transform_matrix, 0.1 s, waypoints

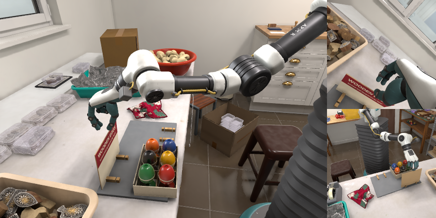R 631 -496 198, 11 -10 -99, 74 -66 14, 16, tips 16 31 124, 23 62 125, 6 62 126, -10 40 66, -22 39 59. Base. Camera 759 5 546, -49 -70 -52, -81 58 -2
matrix: 0.666 0.738 0.106 0.631 0.746 -0.659 -0.097 -0.496 -0.001 0.144 -0.990 0.198; gripper: 0.016; thumb: 0.016 0.031 0.124; index: 0.023 0.062 0.125; middle: 0.006 0.062 0.126; ring: -0.010 0.040 0.066; little: -0.022 0.039 0.059
base: 0.000 0.000 0.000

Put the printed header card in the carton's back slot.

matrix: 0.677 0.728 0.108 0.630 0.736 -0.670 -0.096 -0.494 0.002 0.145 -0.989 0.197; gripper: 0.015; thumb: 0.015 0.031 0.124; index: 0.024 0.062 0.126; little: -0.021 0.039 0.058
base: 0.000 0.000 0.001
